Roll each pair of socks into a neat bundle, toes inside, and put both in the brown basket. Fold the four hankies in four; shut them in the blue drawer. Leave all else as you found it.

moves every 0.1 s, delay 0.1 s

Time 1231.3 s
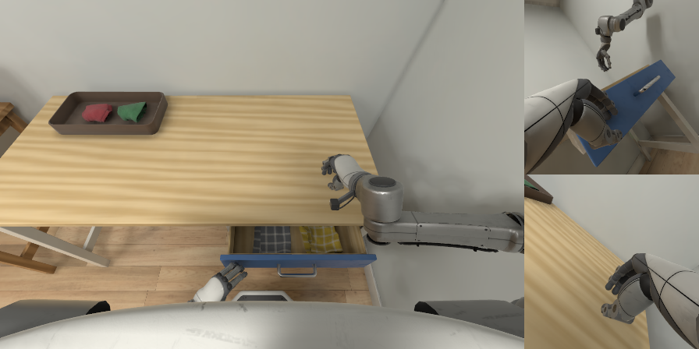C555 R551644344495596528485472595027t515529634i525572635m506572635r489572632e638587276 L480700283552567553453574452028t515472634i525427635m506427635r489427631e403629195 E500556

L499500514
L499500515
L499499515
L499499515r499498500
L499499514
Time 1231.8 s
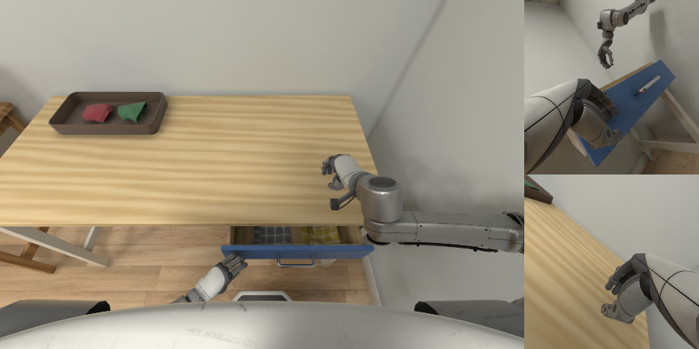C555 R551644344495596528485472595027t515529634i525572635m506572635r489572632e638587276 L480700291552567552453574452028t515472634i525427635m506427635r489426632e403631200 E500556

L499499514
L499499514
L499500514
L499500512
L499499509
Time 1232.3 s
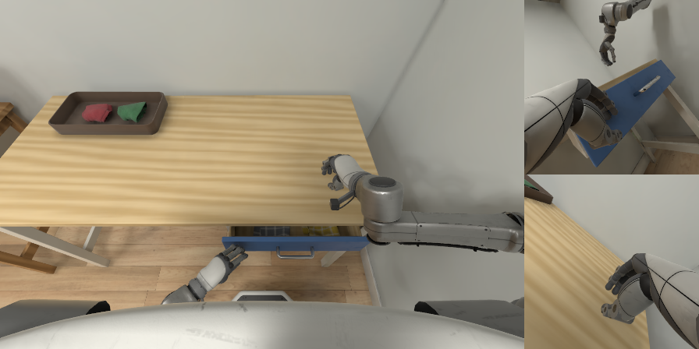C555 R551644344495596528485472595027t515529634i525572635m506572635r489572632e638587276 L480700297552567553453574452028t515472634i525427635m506427635r489426631e403633204 E500556

L499499505
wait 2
Lr499498500
hold
L499499501
L499500503
L499500504500500499500
